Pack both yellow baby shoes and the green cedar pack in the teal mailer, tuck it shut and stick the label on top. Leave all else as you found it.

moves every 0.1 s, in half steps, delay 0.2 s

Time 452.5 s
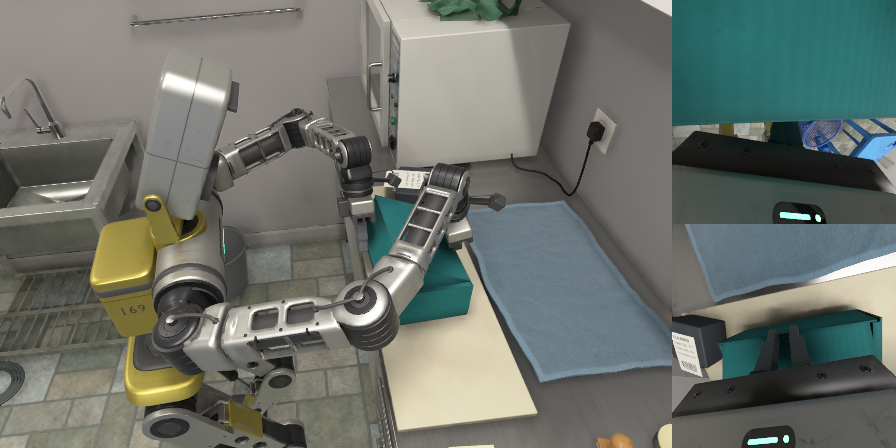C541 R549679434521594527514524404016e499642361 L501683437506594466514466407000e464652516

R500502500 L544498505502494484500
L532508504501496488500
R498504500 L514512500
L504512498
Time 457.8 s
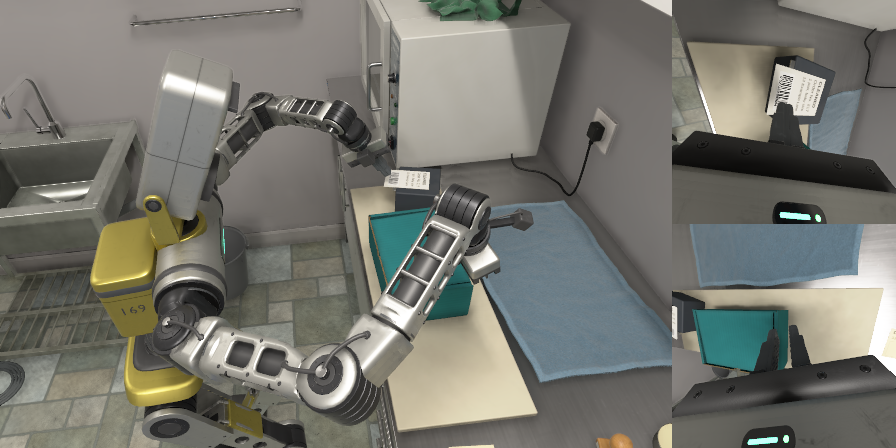C541 R547659395525592531534521408016e489638330 L519679501552584516585450483000e439652539

hold
L500500500500498500500
L500500500500498500540
L500500500500500500540
L500500500500500500535
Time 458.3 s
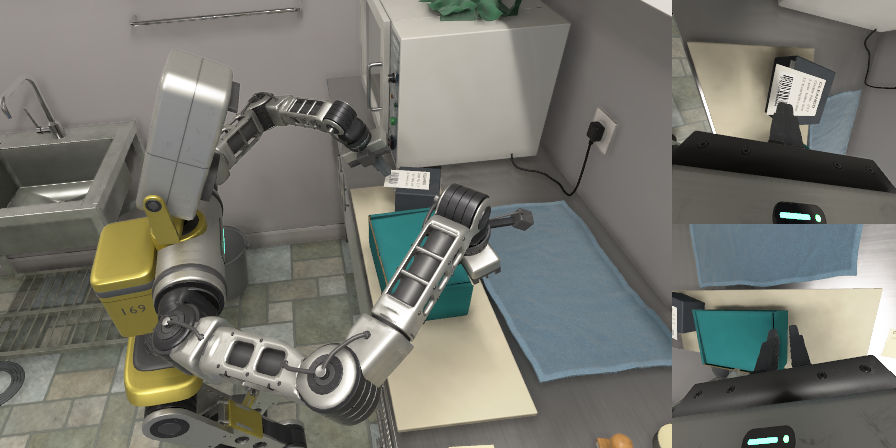C541 R547659395525592530534521408016e489638330 L519679501552584516585450484000e439652539

hold
L502504500
L508514503
L513526506500502500500
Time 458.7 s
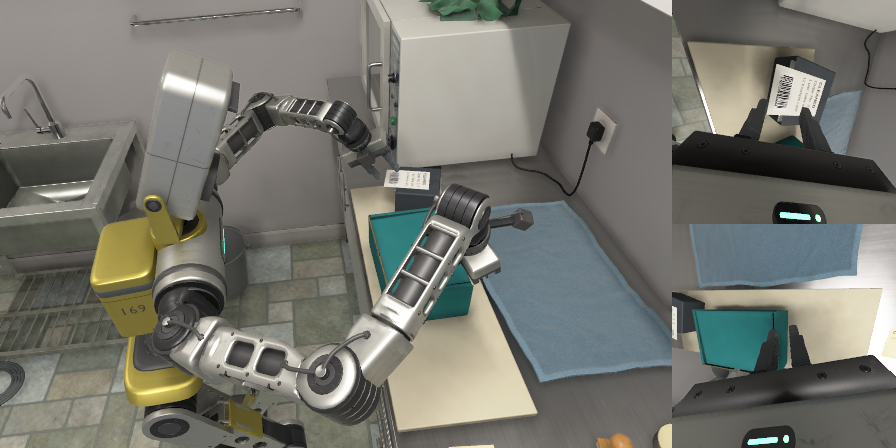C541 R547659395525592530534521408016e489638330 L519679501552584516585450484045e439651539

L519536508
L521536508
L519530506
L512514503
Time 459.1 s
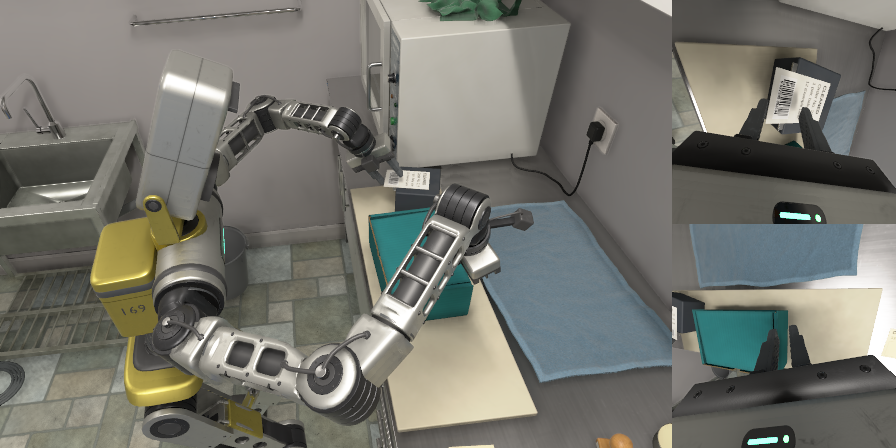C541 R547659395525592530534521408016e489638330 L522685502552584516585450483045e439654539

L504492500
L502478498
L502478498
L502484500e500484498
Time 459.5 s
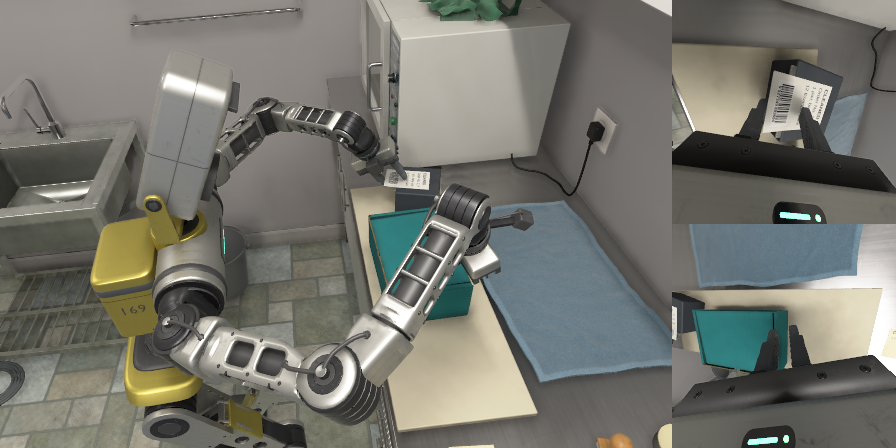C541 R547659395525592530534521408016e489638330 L524686503552584516585450483045e440655538

L502486500e500486498
L502490500
hold
hold
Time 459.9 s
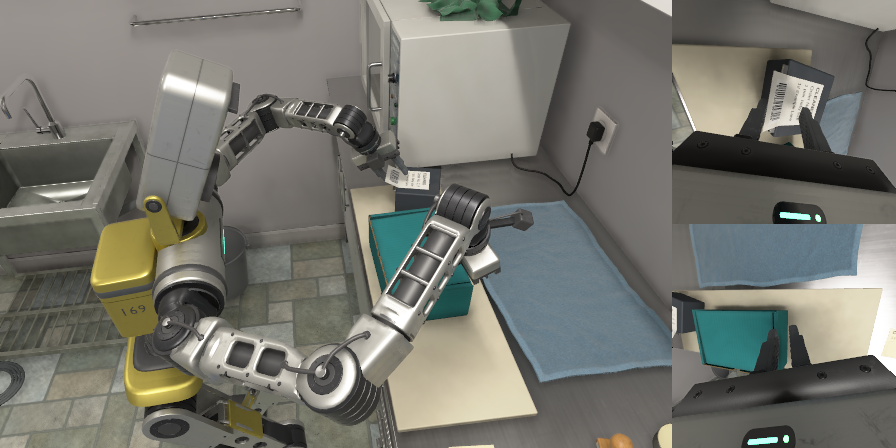C541 R547659395525592530534521408016e489638330 L525682503552584516585450483045e441652538

hold
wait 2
L498500500
hold
hold
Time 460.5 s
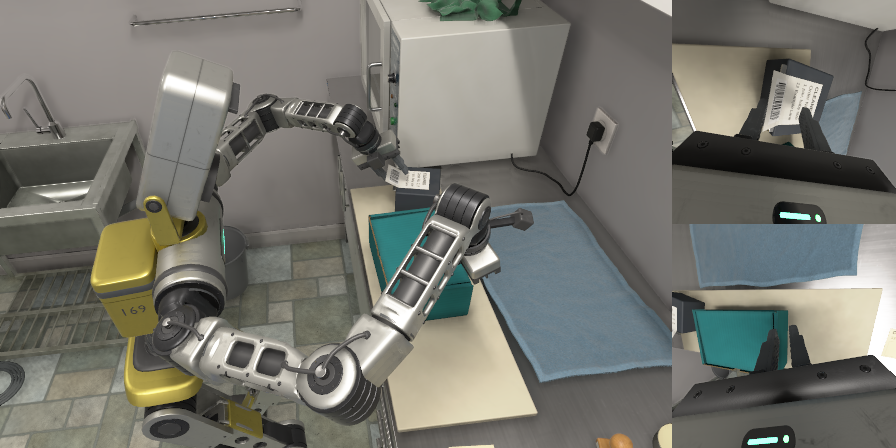C541 R547659395525592530534521408016e489638330 L525682502552584516585450483045e441652538

hold
L500500500500500500460
L500500500500500500460
L500500500500500500474
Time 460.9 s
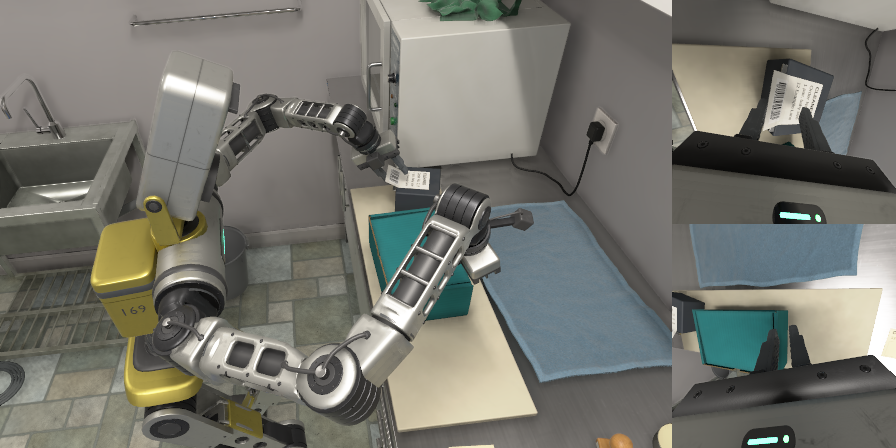C541 R547659395525592530534521408016e489638330 L525682502552584516585450483042e441652538

hold
L502494500
L504484498
L508468497
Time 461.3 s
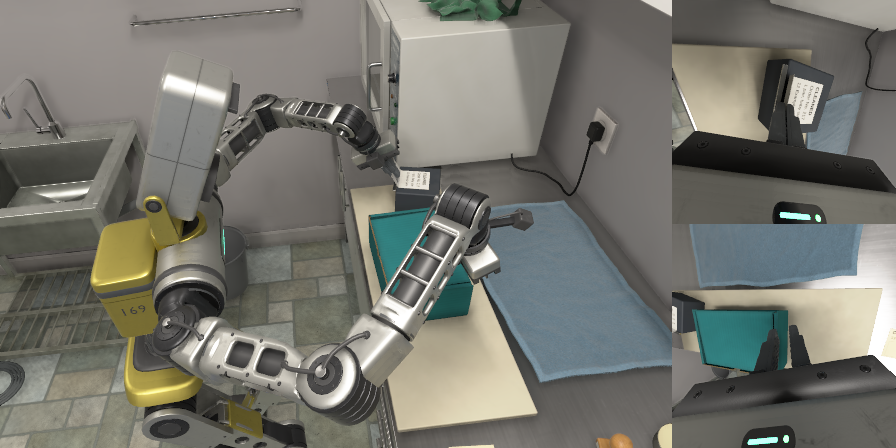C541 R547659395525592530534521408016e489638330 L524682503552584516585450483000e441652538

L513454493500504498500
L512440485500512500500
L507426473500524500500
L503428458502532500500
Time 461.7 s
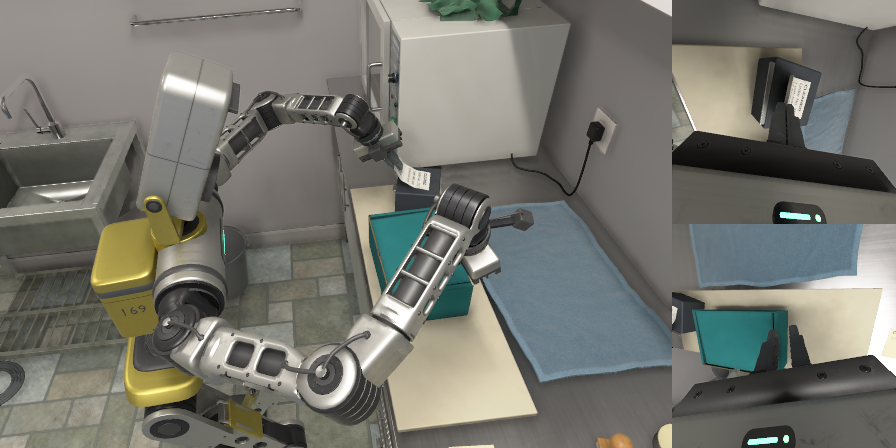C541 R547659395525592530534521408016e489638330 L527673501553584514584450480000e443649536

L502444446502534500500
L504460434500536500500
L504468430500536500500
L504476426500536500500
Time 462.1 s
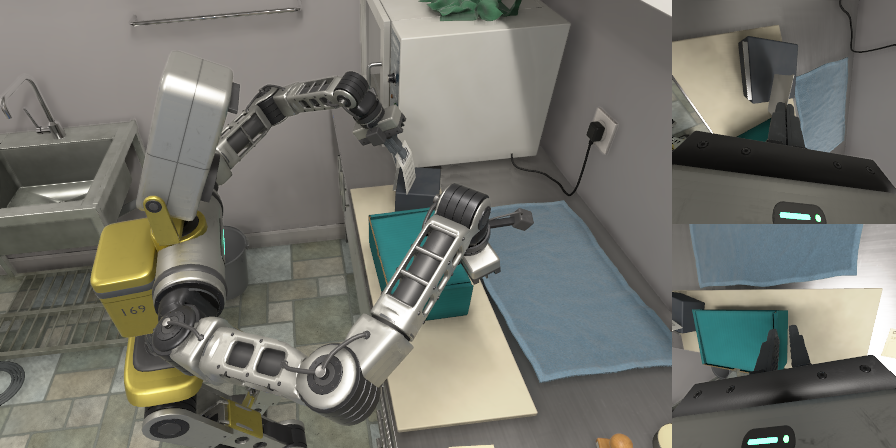C541 R547659395525592530534521408016e489638330 L527661492554584503578451462000e446645533

L505480424500536500500
L503486424502536500500
L501488424502536500500
L501490422500534502500
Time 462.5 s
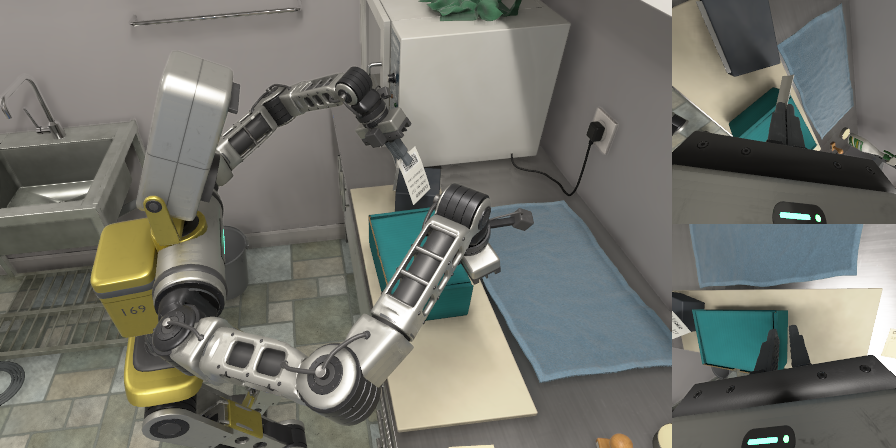C541 R547659395525592530534521408016e489638330 L528656474553584487563451440000e453642526

L503494422500534502500
L503496422500536500500e528492465
L501498424500536500500
L499500423500536500500
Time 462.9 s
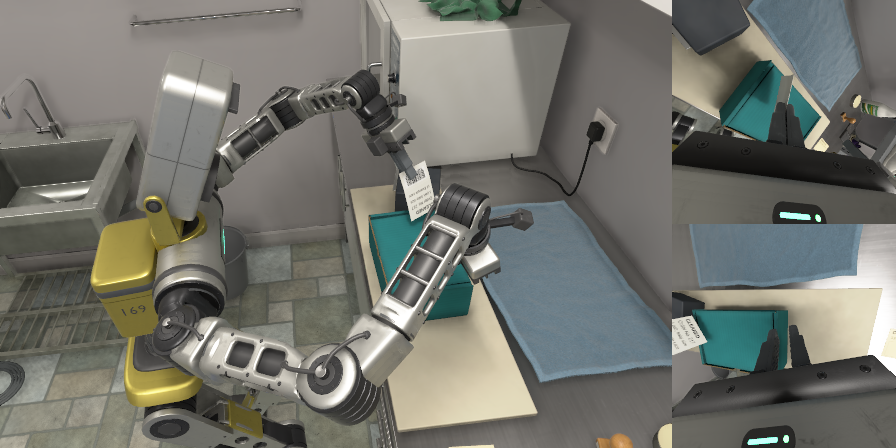C541 R547659395525592530534521408016e489638330 L528654457547585475546452425000e460640519

L499504421500536500500
L499506423500534500500
L498506425500534500500
L499506437500530500500
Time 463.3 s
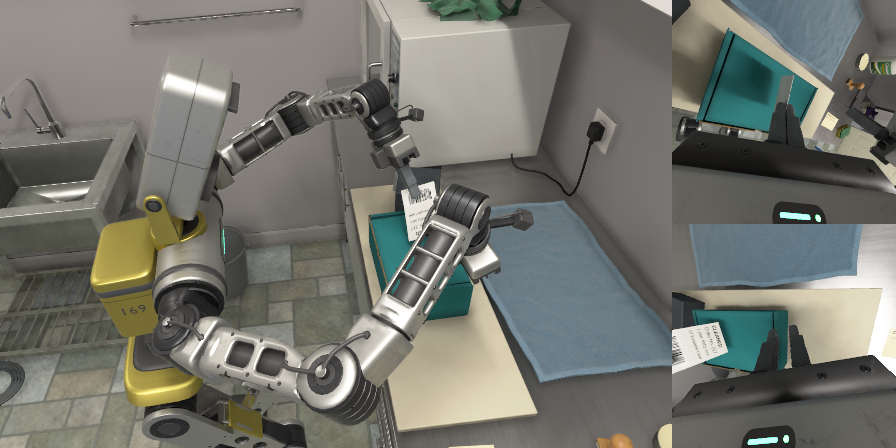C541 R547659395525592530534521408016e489638330 L528655440538585464525453416000e466640510

L499506456500522500500
L499504474500512500500
hold
hold
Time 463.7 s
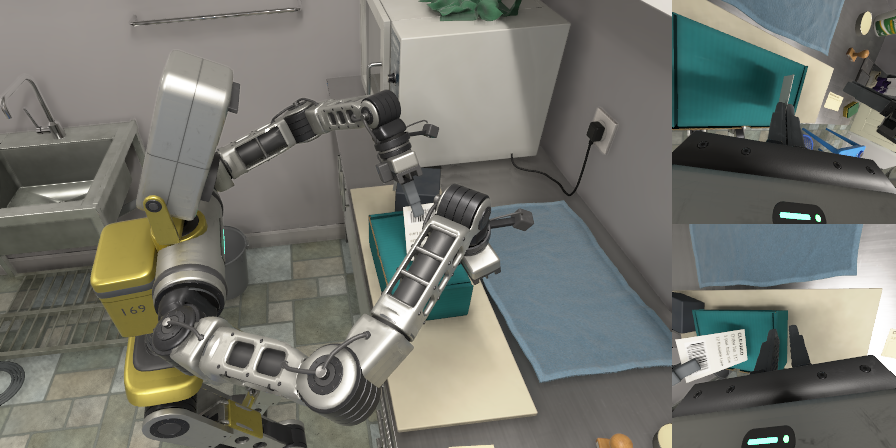C541 R547659395525592530534521408016e489638330 L528656431532585458511453413000e469641504

L500500502500500500500
hold
L500506502502500500500
L500516504506500501500
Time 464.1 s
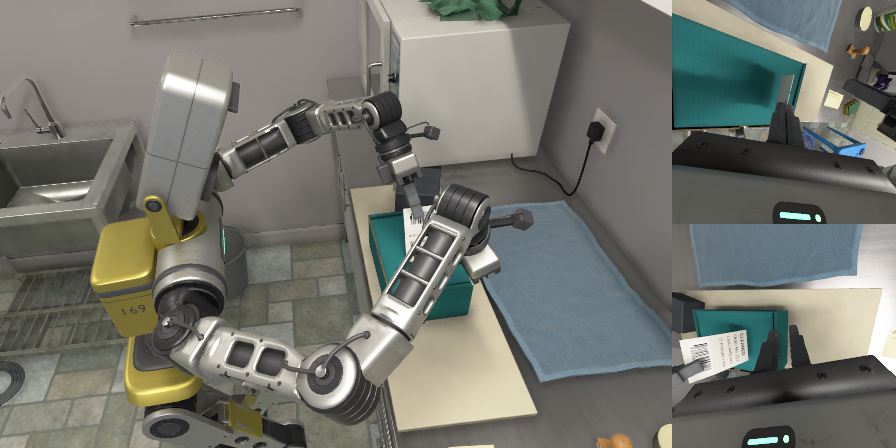C541 R547659395525592530534521408016e489638330 L528656430531585458510453412000e470641503

L499526510514500502500
L498528518526500503500
L498526522532500504500
L498526522534500504500
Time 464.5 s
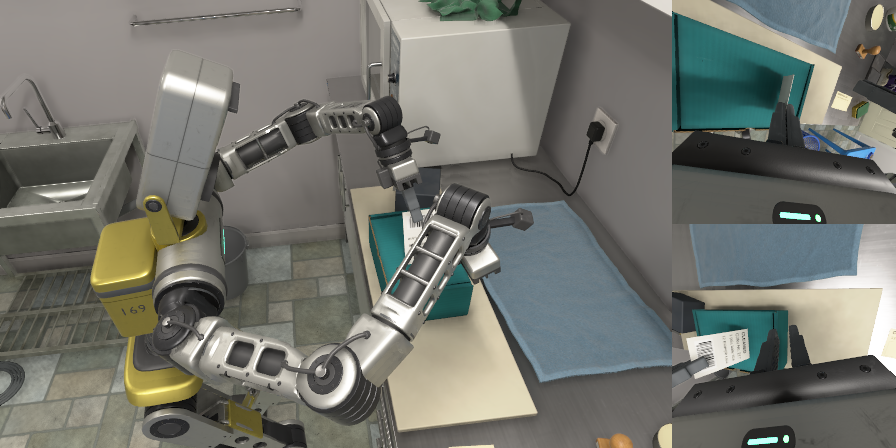C541 R547659395525592530534521408016e489638330 L528660431530588464511460409000e470641503

L498526520536500504500
L498528518536500504500
L498530514536500504500
L501532510534500504500
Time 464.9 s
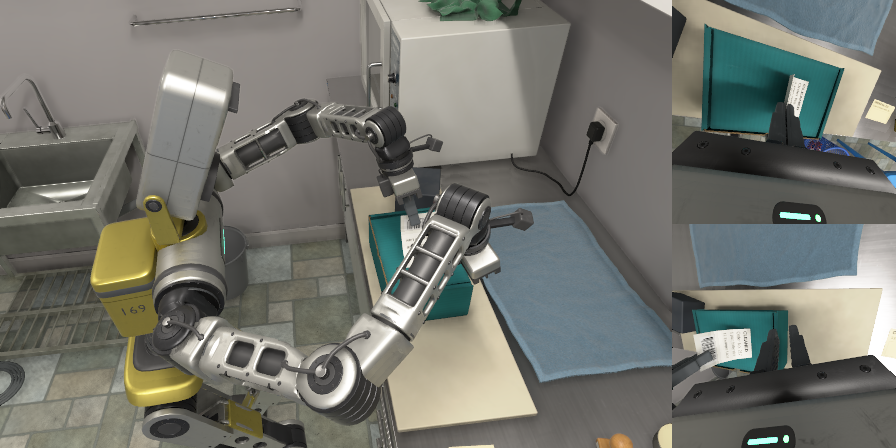C541 R547659395525592530534521408016e489638330 L527665436528595488511484402000e471637498

L499530506532500504500
L500528504526500503500
L500518502518500502500
hold
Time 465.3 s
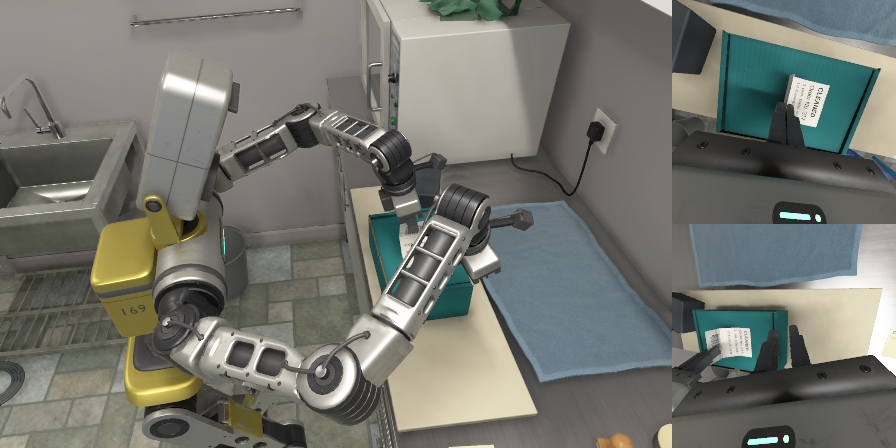C541 R547659395525592530534521408016e489638330 L527672438525596511511509401000e472635490

L500502500
hold
hold
L500500500500500500540
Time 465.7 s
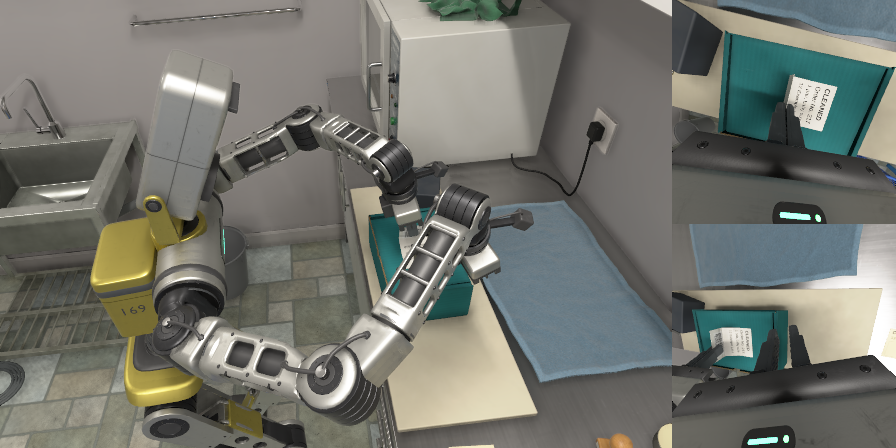C541 R547659395525592530534521408016e489638330 L527674438524596517511514402000e473635487

L500500500500500500540
L500500500500500500540
L500500500500500500540
hold
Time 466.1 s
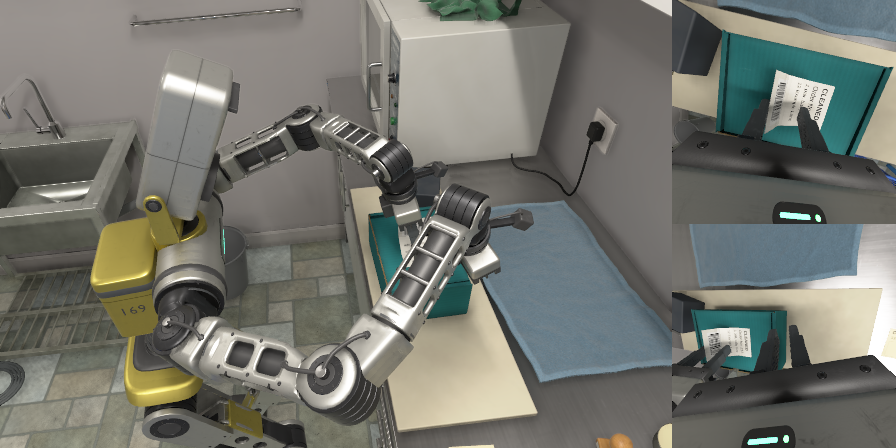C541 R547659395525592530534521408016e489638330 L527674438524596516511514402058e473635487

hold
L500504498
L501512494
L501522492
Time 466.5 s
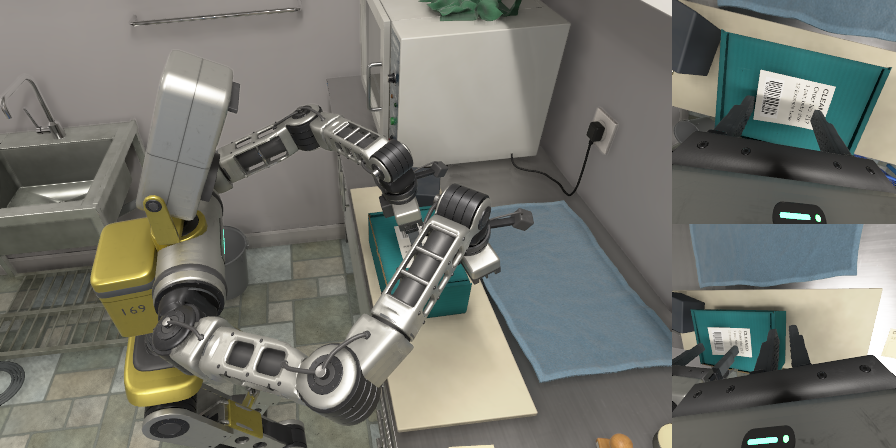C541 R547659395525592530534521408016e489638330 L527674438524596517511514402080e473636487

L501530492
L500532496
L500526498
L500516500
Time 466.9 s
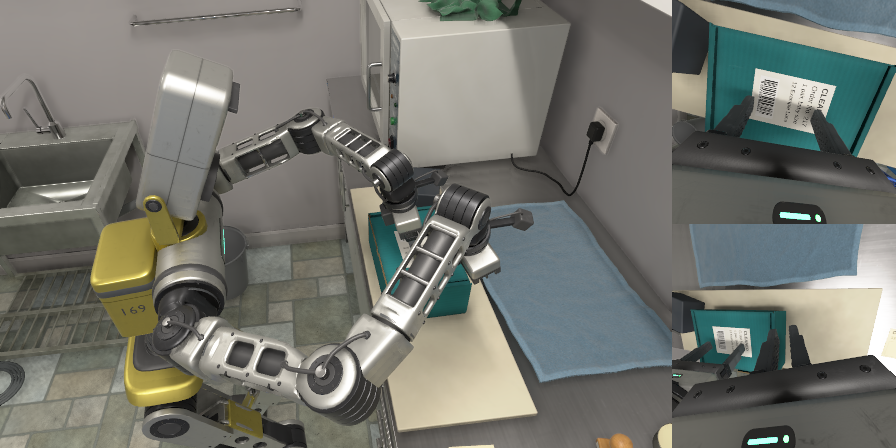C541 R547659395525592530534521408016e489638330 L527679437524596517511514402080e474638487

hold
L500506502
L499488506502500502500
L501480524
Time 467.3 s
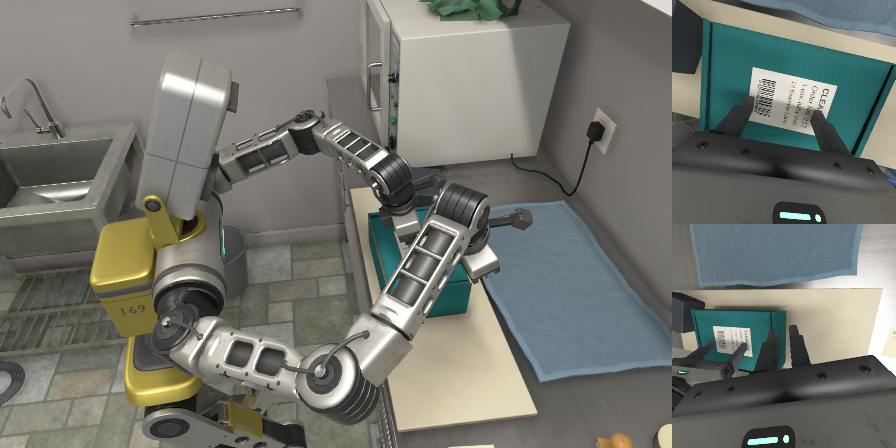C541 R547659395525592530534521408016e489638330 L527680437525596515511513401080e474639488

L504484555
L503504559
L502524532
L499528506
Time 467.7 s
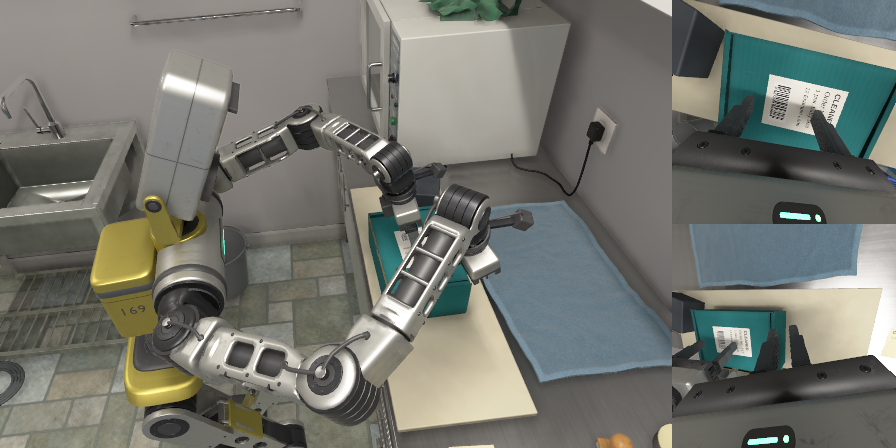C541 R547659395525592530534521408016e489638330 L528677444525596516512514402080e473638491

L500516498
L500506502
L500488504
L501480524
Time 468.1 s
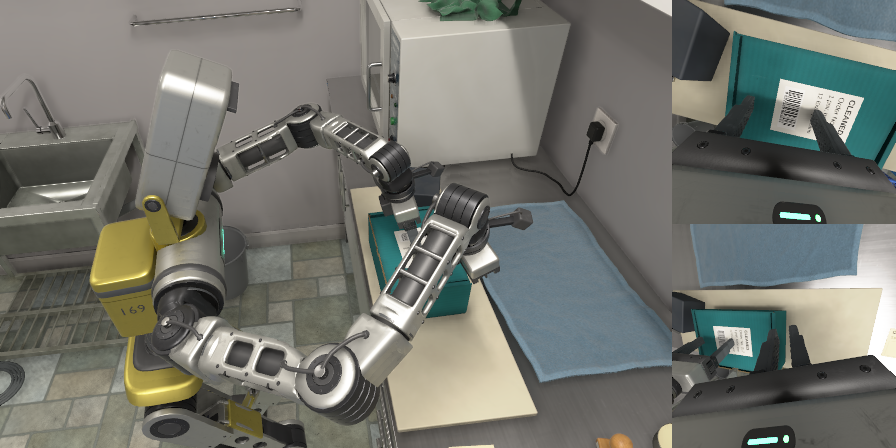C541 R547659395525592530534521408016e489638330 L528680446525596515512513402080e472639495

L504486555
L503506559
L502524532
L499526506
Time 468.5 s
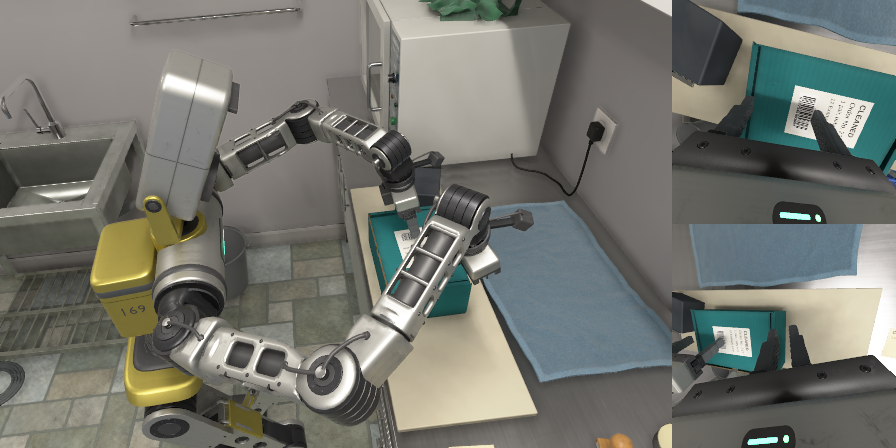C541 R547659395525592530534521408016e489638330 L528678455524596516511513402080e470639501

hold
L500514498
hold
hold
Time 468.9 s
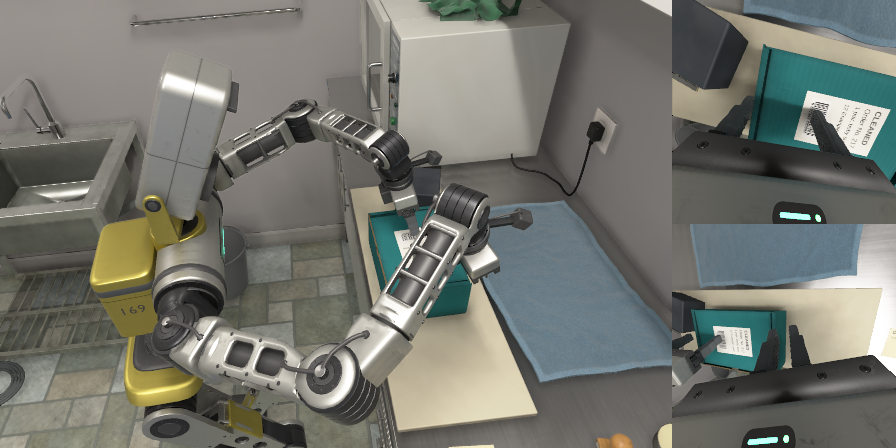C541 R547659395525592530534521408016e489638330 L528680456525595515512513402080e469640503

R502502500500500500540 L500504498
R502502500500500500540 L498490498
R502500500500500500540 L492464501
R500498500500500500531 L481440506
R498498500 L460434516e474454519
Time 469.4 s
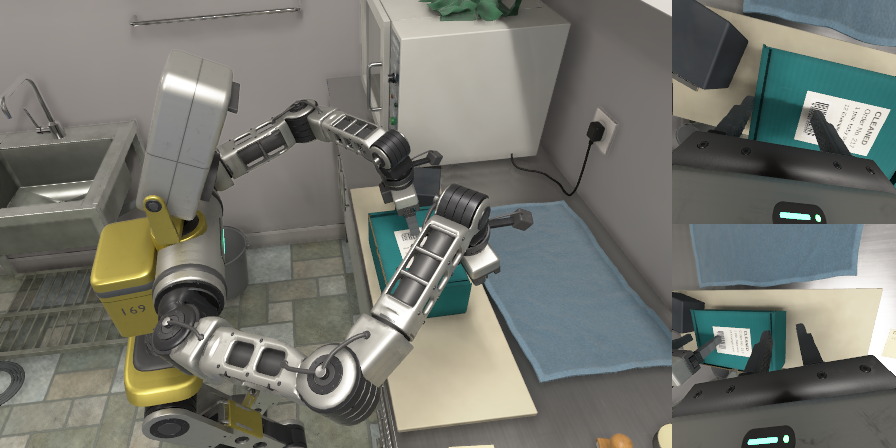C541 R548659395525592530534521408059e489638330 L528678456524596516511513402080e469638502

L441438523e460444534
L430440528e449440540
L428444528e443440538
L435448527e444448532
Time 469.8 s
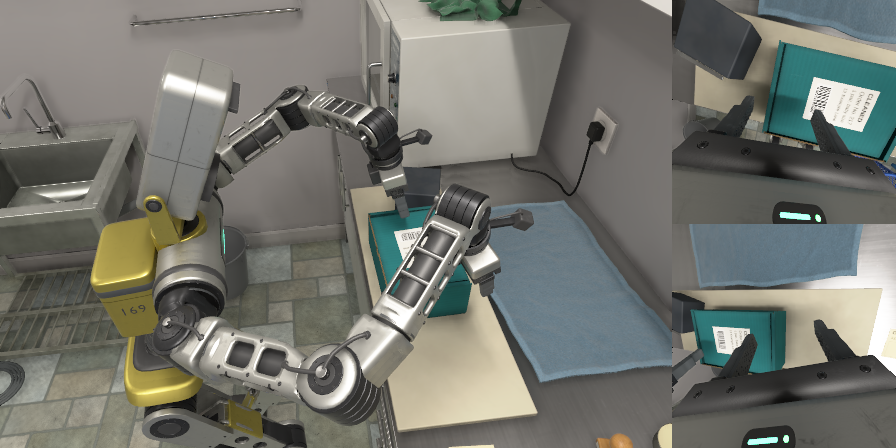C541 R547659395525592530534521408080e489638330 L518665460525596516511514402080e461627508

L443456522e455466525
L460468516e470478517
L477482509e479484510
L489492505
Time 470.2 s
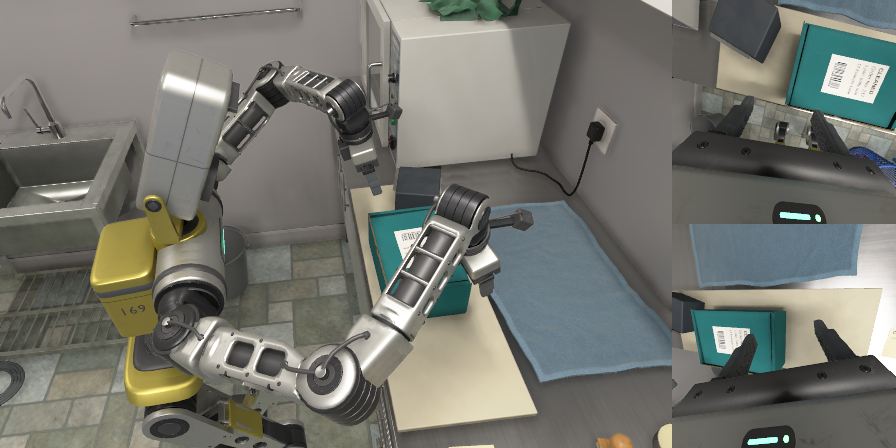C541 R547659395525592530534521408080e489638330 L506655465525595516511514402080e453620513

hold
hold
hold
hold
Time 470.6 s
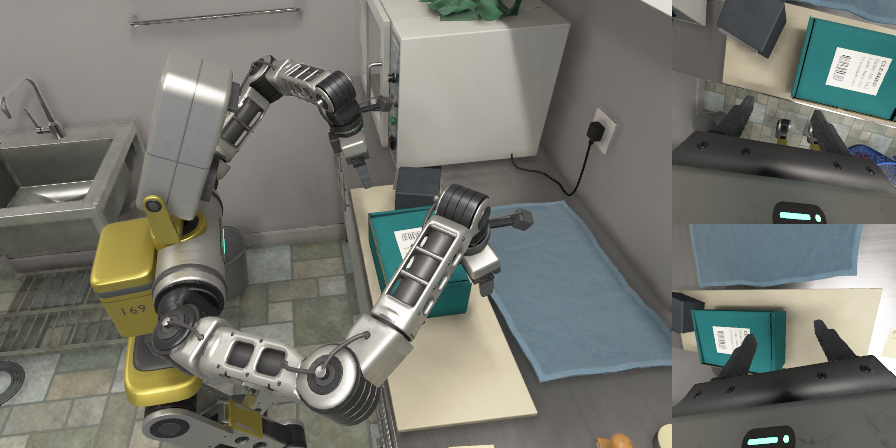C541 R547659395525592530534521408080e489638330 L503653466525596516511514402080e450618515

hold
hold
hold
hold
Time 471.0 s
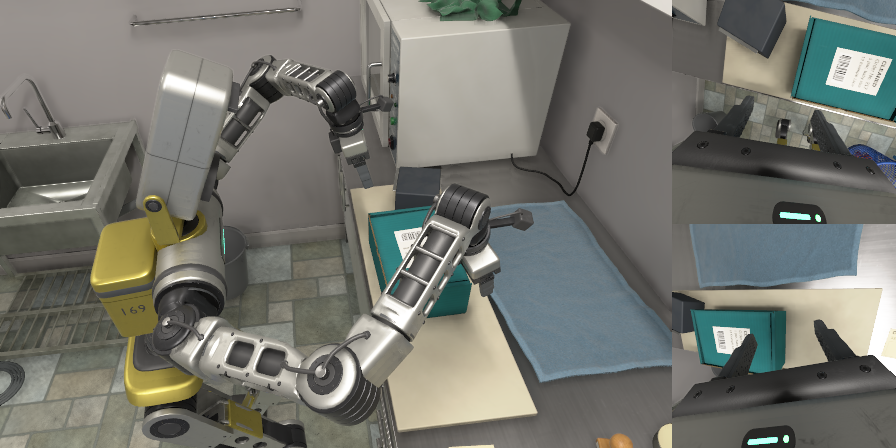C541 R547659395525592530534521408080e489638330 L503653466524596516511514402080e450618515

hold
hold
hold
hold
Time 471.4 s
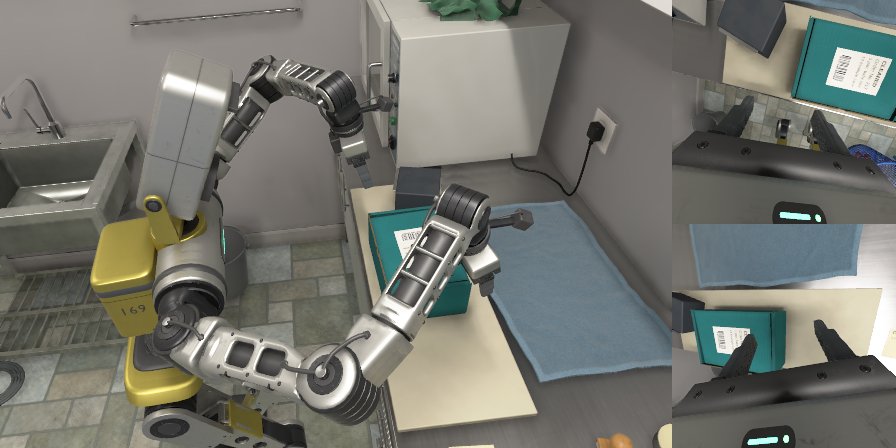C541 R547659395525592530534521408080e489638330 L503653466524596516511514402080e450618515

done
